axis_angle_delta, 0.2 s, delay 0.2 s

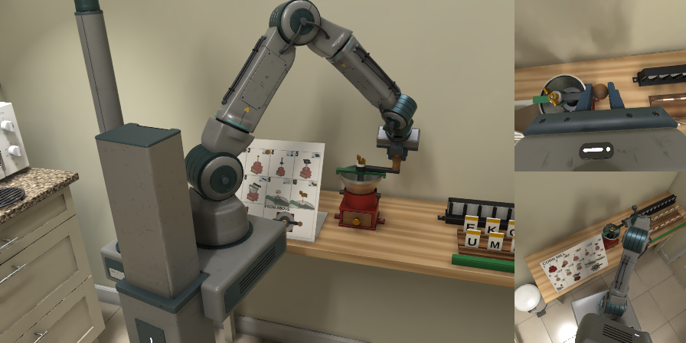R 562 -297 231, 61 13 -78, 17 -98 -3, 28. Base. Camera -681 -590 727, 78 49 -39, 51 -86 -6

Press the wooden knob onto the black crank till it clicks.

position: -0.1 0.1 1.2; rotation: 1.00 -0.02 0.08 0.6; gripper: 1.8
base: 0.0 0.0 0.0
